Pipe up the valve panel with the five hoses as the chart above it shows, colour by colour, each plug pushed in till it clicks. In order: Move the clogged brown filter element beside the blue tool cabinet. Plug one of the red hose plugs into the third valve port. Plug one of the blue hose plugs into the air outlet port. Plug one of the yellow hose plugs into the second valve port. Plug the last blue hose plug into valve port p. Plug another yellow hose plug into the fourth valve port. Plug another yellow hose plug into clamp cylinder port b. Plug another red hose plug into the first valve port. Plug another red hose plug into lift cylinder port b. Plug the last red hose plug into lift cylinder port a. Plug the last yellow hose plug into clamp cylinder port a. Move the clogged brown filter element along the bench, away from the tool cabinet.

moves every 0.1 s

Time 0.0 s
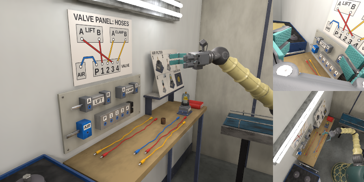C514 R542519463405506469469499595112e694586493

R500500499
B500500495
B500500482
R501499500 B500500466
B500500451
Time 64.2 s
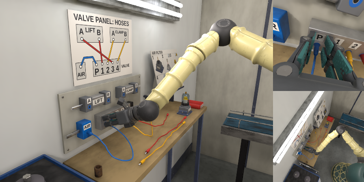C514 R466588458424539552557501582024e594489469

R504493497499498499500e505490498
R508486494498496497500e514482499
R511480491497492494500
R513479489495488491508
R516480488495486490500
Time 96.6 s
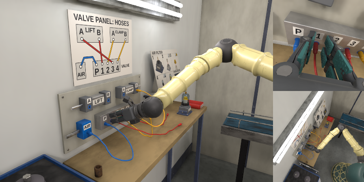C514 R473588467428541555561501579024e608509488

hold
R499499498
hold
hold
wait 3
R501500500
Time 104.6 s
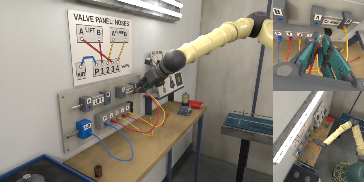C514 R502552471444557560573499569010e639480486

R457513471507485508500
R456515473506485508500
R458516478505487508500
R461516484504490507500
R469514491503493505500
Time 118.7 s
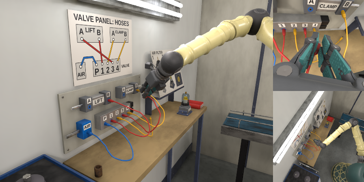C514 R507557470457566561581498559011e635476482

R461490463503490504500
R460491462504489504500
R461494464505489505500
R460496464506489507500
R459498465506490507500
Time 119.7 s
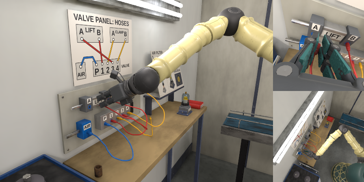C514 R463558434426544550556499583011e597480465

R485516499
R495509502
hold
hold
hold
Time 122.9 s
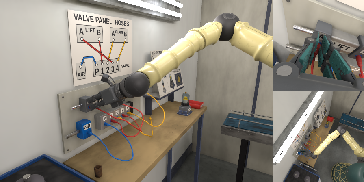C514 R454560438422543546550498587011e594484466

R490500507
R490500507
hold
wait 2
R490500507
R489500507
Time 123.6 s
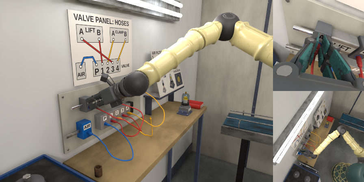C514 R454560438423544546550498586011e594484465

R489500508
R489500507
R489500507501500503500
hold
hold
R493500505
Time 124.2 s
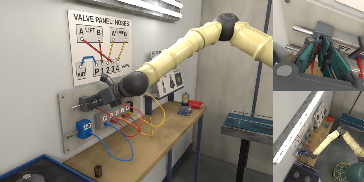C514 R453560438423544546550498586011e593484465

R496500503
R499500500
R502500498
R503500498
hold
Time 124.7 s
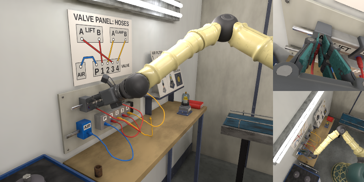C514 R454560438421541546550499587011e594485466

hold
R501499499500500500514
R501499499500500500513
hold
hold
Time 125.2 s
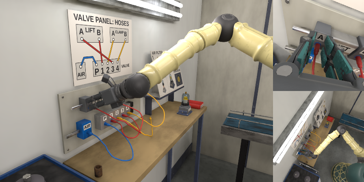C514 R454560438421541546550499587024e594485466

hold
R499500499
hold
hold
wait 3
R501500501
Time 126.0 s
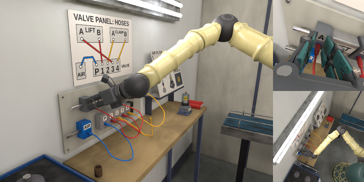C514 R454560438421541546550499587024e594485466

R500500500
hold
hold
R500500500
hold
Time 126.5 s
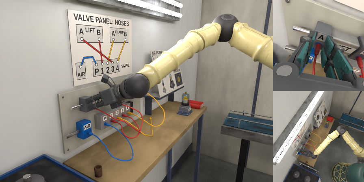C514 R454560438421541546550499587024e594485466

R502496499
R506489496499500499500
R513478494499501498508
R522467495498502496500
R529461500497503494500
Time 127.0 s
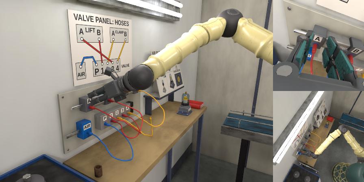C514 R459552437423544546551499586032e600478466

R534462508495503493500
R535467519495504492500
R536474528495504492500
R536481534495504493500
R535488539495504493500
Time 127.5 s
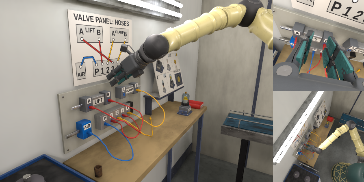C514 R478535448433557547557499582032e622469471

R534495543496504494500
R532501545496504495500
R530505546497504495500
R528508547498504496500
R526512545498504497500
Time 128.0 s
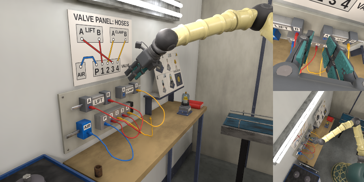C514 R495536473441566547562499578032e642473482

R525515545498505498500
R524518544499505499500
R522521543501504500500
R521524543501504501500
R520526541502504502500
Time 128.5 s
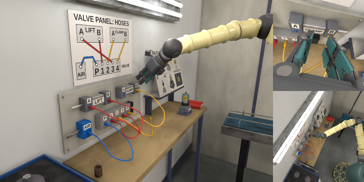C514 R508546498446567551568500573032e655483490

R519529540503504502500
R517533539503504503500
R515535537504504504500
R514537534505504504500
R512540532505504505500
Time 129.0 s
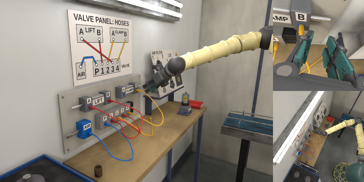C514 R517565519446560558573499568032e663496497

R510543530506504505500e504533513
R508545526507504505500
R506547522507504506500
R504548517507504506500
R502548513507504506500
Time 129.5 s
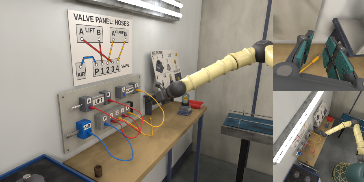C514 R521590533445548568578499563032e662513503

R499539509506502504500
R499529504504501503500
R499515501
R499505499
hold
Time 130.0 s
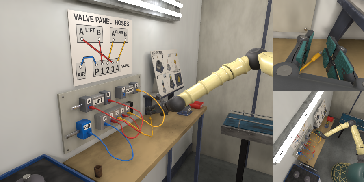C514 R520604535444541572579500561032e657521505

hold
hold
hold
R500506500
R501513501
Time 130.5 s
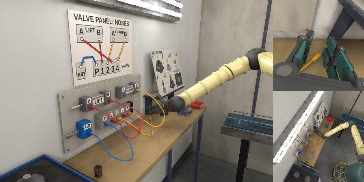C514 R520605535444541572579500561032e657521505

R502518501
R502518502501500499500
R502515501
R500509499500500500500
hold
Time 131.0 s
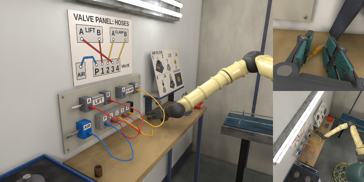C514 R521613536445542572579499561032e655525505

R500501499
R500500499500500500468
R499499499
R499499499
hold
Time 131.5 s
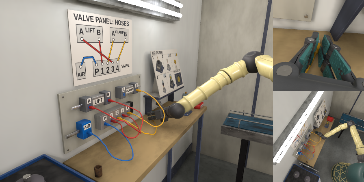C514 R521614536445542572579499561011e654525505

hold
hold
hold
hold
R506495495
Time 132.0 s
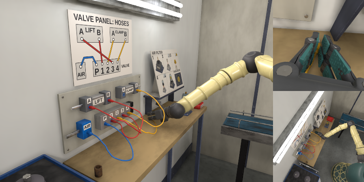C514 R521614536445542572579499561010e654525505

R513490490499499499500
R523483482496498497500
R530478476494497496500
R533474471494496495500
R532472469494496494500
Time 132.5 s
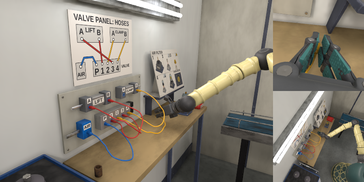C514 R534604526444549567576499564010e672521505

R530470466493496494500
R526470465494496495500
R522468463495496495500
R517467462496496496500
R510467460497496497500
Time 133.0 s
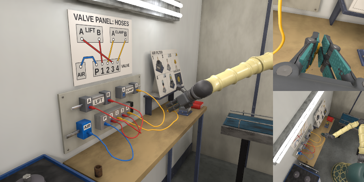C514 R548587507444560557571499570010e692517501

R504467459498496497500
R495466458499496498500
R486466460500496500500
R476469463501496501500
R467471467502496502500
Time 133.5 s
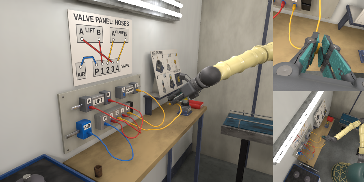C514 R544570485441561552566499575010e687505499

R459476474503496503500
R454480480503495504500
R450484487504495505500
R448488494504495506500
R447494502505495507500
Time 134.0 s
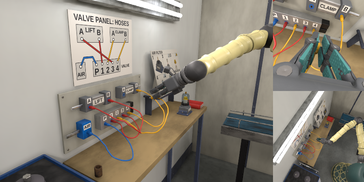C514 R519560476433554551560498580010e662491495

R448498509505495508500
R451502515505496508500
R457504519504497507500
R468504517
R481503512501499502500
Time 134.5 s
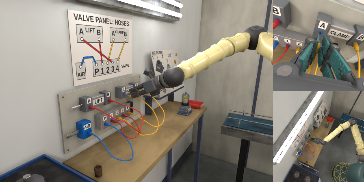C514 R494561483425543550555499583010e644494494

R492501506501499501500
hold
hold
hold
hold
hold
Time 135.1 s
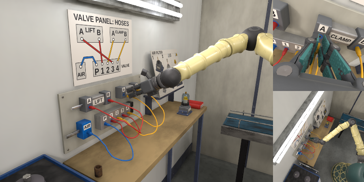C514 R492561484424542550554499584010e642495494

R500499501500499500500
R498497502500497501500
R497497503500495501500
R496498503
R496498503500498500500
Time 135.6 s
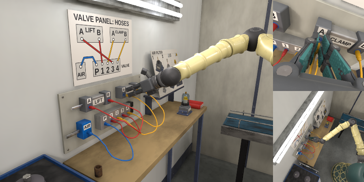C514 R491561486421541546550499587010e644496495

R495499502
R495499502
R495499502
R495499503
R493500503
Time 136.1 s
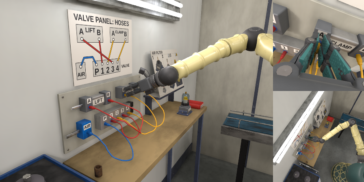C514 R488560487421542545549499587010e643496495

R493500503
R493500503
R492500504
R491500505
R491500505
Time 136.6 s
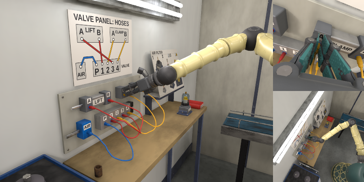C514 R487560488422543545550499587010e641495494

hold
hold
R494500502
R497500501
R499500499
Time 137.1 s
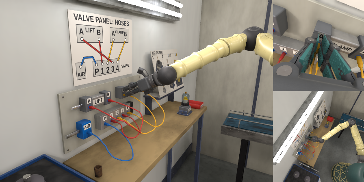C514 R487560488421542546550499587010e642495494

R500500498
R501500498
hold
R501499498
hold
R501499498500500500514
R501499499
R500499499
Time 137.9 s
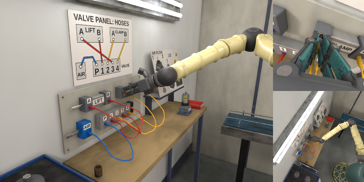C514 R487561488421541546550499587010e642496495

hold
hold
hold
hold
hold
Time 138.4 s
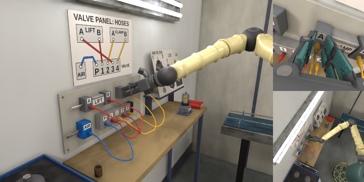C514 R487560488421541546550499587024e642496495

R502495494500499499500
R504489486499499498526
R504483472498498496500
R501481460497497494500
R496483452496497492500
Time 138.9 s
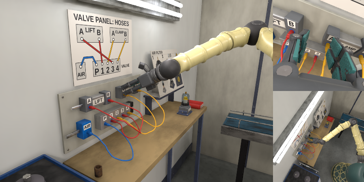C514 R489553475422548541546499589050e642489491

R492487450495496491500
R489492449495495491500
R487496448496496491500
R486500448497496492500
R484504449497495493500
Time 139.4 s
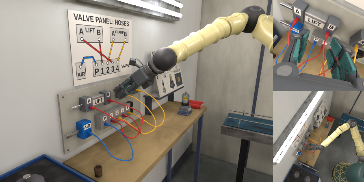C514 R483550449428561533540498592050e628475479

R484509451497495494500
R483513452498495495500
R483518454498496496500
R483522456498496497500
R483529460499495498500
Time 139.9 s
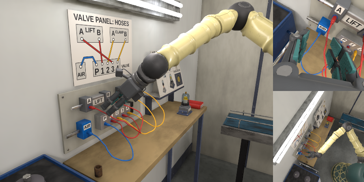C514 R473560421431569524532499595050e609473468

R484534464500495499500
R485539470500496500500
R486542475500496501500
R487546481500495501500
R488548487500495502500
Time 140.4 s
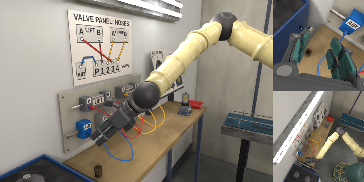C514 R466584407430569518523498597050e591484462

R490548492500496503500
R492545496500497503500
R495535499500497502500
R497522501
R499509501
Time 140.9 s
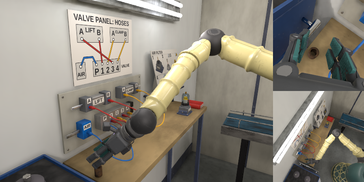C514 R462603405427567515519499598050e582499464

R500502500
hold
hold
R500507500501500500496
R499515499
R499519498500500500500
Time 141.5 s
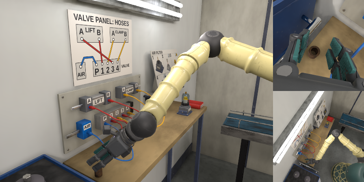C514 R462606405427567515519498598050e580502464

R500518499
R500513500
R500509500
hold
R500501499
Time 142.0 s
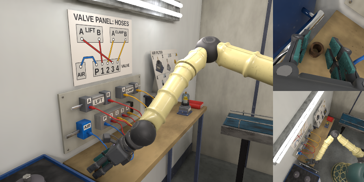C514 R462612405427567515519498598046e578507465

hold
R500500499500500500478
hold
hold
hold
hold
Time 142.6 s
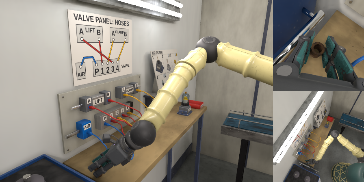C514 R462612405427567515519499598028e578507465

R500500500500500500494
hold
hold
R504492497
R510484495
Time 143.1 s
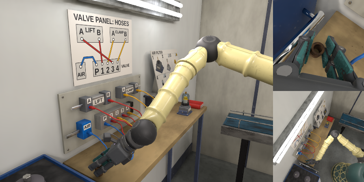C514 R463610404427567515519499598028e579507465

R519472495
R527465497
R534463504
R539466511
R540471518
